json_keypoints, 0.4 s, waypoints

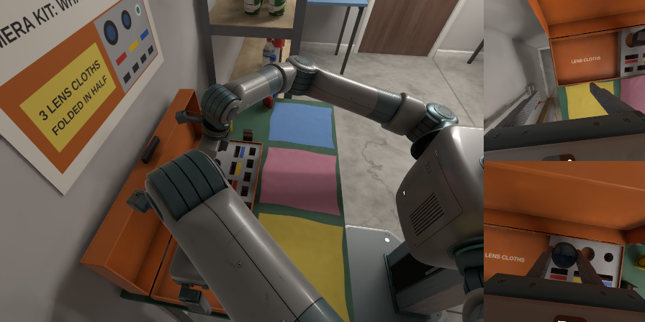R 737 -28 905, 28 0 -96, 0 -100 0, 56. L 622 284 1019, 0 0 -100, 0 -100 0, 128. Base. Camera 535 423 1503, 12 -64 -76, -99 -16 -2
{"right": {"points": [703.9, -28.0, 1020.3, 736.9, 9.8, 904.8, 737.0, -66.4, 905.0]}, "left": {"points": [622.2, 283.6, 1138.7, 622.1, 209.6, 1018.7, 622.0, 357.6, 1018.7]}, "base": [0.0, 0.0, 0.000]}

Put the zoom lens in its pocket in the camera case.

{"right": {"points": [706.6, -22.8, 1010.6, 739.7, 13.4, 895.3, 739.8, -58.9, 895.3]}, "left": {"points": [622.0, 283.4, 1138.8, 622.0, 209.5, 1018.8, 621.8, 357.5, 1018.8]}, "base": [-0.1, -0.1, 0.000]}
